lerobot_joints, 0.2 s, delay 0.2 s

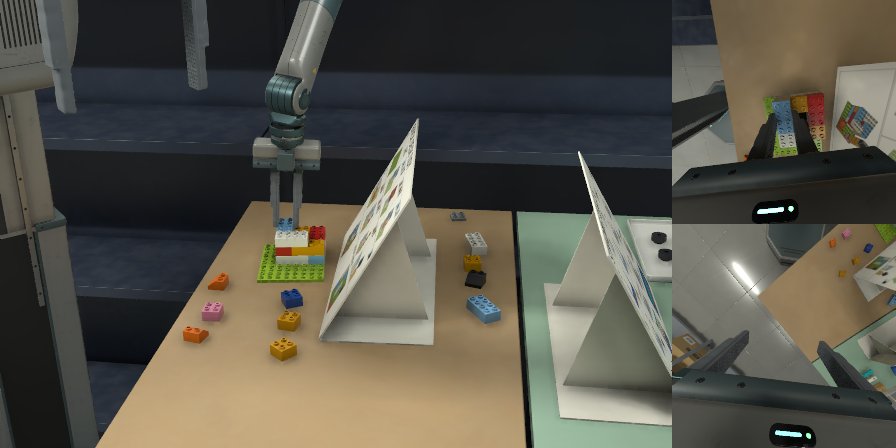R joints 110 5 -97 56 -70 97 -129, 713 -5 1376, 0 0 -100, 0 100 0, 128. L joints 27 95 -102 129 31 -35 29, 132 501 895, -4 -4 -100, 58 82 -6, 28. Torso joints 924. Base. Camera 1545 -321 1604, -76 51 -40, 56 83 -2
{"right_j1.pos": 110.3, "right_j2.pos": 5.2, "right_j3.pos": -97.3, "right_j4.pos": 55.9, "right_j5.pos": -70.3, "right_j6.pos": 96.9, "right_j7.pos": -129.3, "right_grip.pos": 100, "left_j1.pos": 26.6, "left_j2.pos": 95.2, "left_j3.pos": -101.9, "left_j4.pos": 128.6, "left_j5.pos": 30.6, "left_j6.pos": -35.3, "left_j7.pos": 28.6, "left_grip.pos": 22, "t1.pos": 924.1, "forward.pos": 0.0, "left.pos": 0.0, "turn_left.pos": 0.0}

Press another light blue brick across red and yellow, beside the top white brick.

{"right_j1.pos": 110.3, "right_j2.pos": 5.2, "right_j3.pos": -97.3, "right_j4.pos": 55.9, "right_j5.pos": -70.3, "right_j6.pos": 96.9, "right_j7.pos": -129.3, "right_grip.pos": 100, "left_j1.pos": 26.6, "left_j2.pos": 95.2, "left_j3.pos": -101.8, "left_j4.pos": 128.5, "left_j5.pos": 31.0, "left_j6.pos": -35.1, "left_j7.pos": 28.1, "left_grip.pos": 30, "t1.pos": 924.5, "forward.pos": 0.0, "left.pos": 0.1, "turn_left.pos": 0.0}
